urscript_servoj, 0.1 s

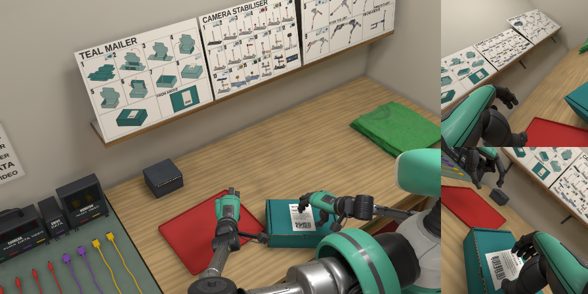R joints 29 24 -62 129 -3 -81 48, 384 51 959, 25 10 -96, 89 37 27, 52, tips 15 13 124, 21 80 125, 4 80 126, -12 80 122, -27 83 109. L joints -3 101 -26 123 -75 -20 159, 477 285 1010, 56 -26 -78, -71 34 -62, 53, tips 15 -13 124, 23 -81 125, 6 -81 125, -10 -40 66, -21 -39 60. Torso joints 320. Base. Camera -299 624 2019, 70 -27 -66, -38 -93 -2
servoj([0.5105, 0.4183, -1.0755, 2.2471, -0.0477, -1.4079, 0.8350]) # right
rq_move(118) # right
set_thumb([0.015, 0.013, 0.124]) # right
set_index([0.021, 0.080, 0.125]) # right
set_middle([0.004, 0.080, 0.126]) # right
set_ring([-0.012, 0.080, 0.122]) # right
set_little([-0.027, 0.083, 0.109]) # right
servoj([-0.0506, 1.7623, -0.4621, 2.1443, -1.3050, -0.3480, 2.7757]) # left
rq_move(114) # left
set_thumb([0.015, -0.013, 0.124]) # left
set_index([0.023, -0.081, 0.125]) # left
set_middle([0.006, -0.081, 0.125]) # left
set_ring([-0.010, -0.040, 0.066]) # left
set_little([-0.021, -0.039, 0.060]) # left
set_torso([0.320])
set_base([0.000, 0.000, 0.0000])

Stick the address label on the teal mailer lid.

servoj([0.4213, 0.3490, -1.1998, 2.2334, -0.3646, -1.4836, 0.9970]) # right
set_thumb([0.015, 0.013, 0.125]) # right
set_ring([-0.013, 0.080, 0.122]) # right
servoj([-0.0526, 1.7583, -0.4584, 2.1433, -1.3006, -0.3447, 2.7689]) # left
rq_move(115) # left
set_middle([0.006, -0.080, 0.125]) # left
set_ring([-0.010, -0.040, 0.065]) # left
